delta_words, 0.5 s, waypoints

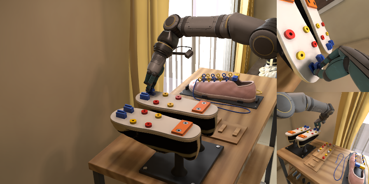R 12 430 961, -30 95 12, -46 -4 -89, 2, tips 16 30 104, 13 50 106, 5 38 53. Base. Camera 612, -2 42 91, 100 6 0

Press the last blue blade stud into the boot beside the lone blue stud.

R down 13 away 1 tipaway 0 close 2t504541473i511460469m500500501 B500500500
